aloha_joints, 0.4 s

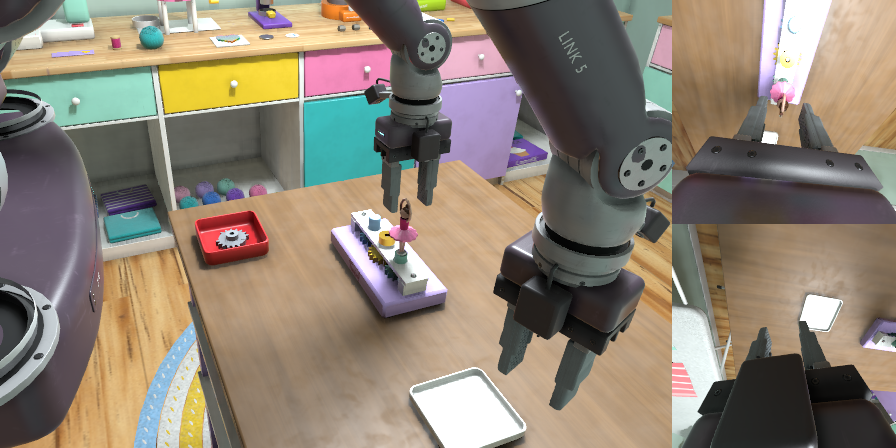R joints 9 31 28 81 0 40 151, 487 -262 210, -1 1 -100, -35 94 1, 42. L joints -7 53 16 65 4 45 -86, 562 111 168, 1 -4 -100, 100 0 1, 45. Torso joints 790. Base. Camera 177 -524 594, 33 77 -54, 93 -38 3
[-0.125, 0.926, 0.277, 1.136, 0.065, 0.793, -1.493, 0.48, 0.160, 0.546, 0.490, 1.413, 0.003, 0.702, 2.627, 0.44, 0.790, 0.000, 0.000, 0.000]

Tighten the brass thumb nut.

[-0.140, 0.674, 0.351, 1.375, 0.016, 0.739, -1.445, 0.48, 0.159, 0.545, 0.490, 1.414, 0.002, 0.701, 2.628, 0.44, 0.790, 0.000, 0.000, 0.000]
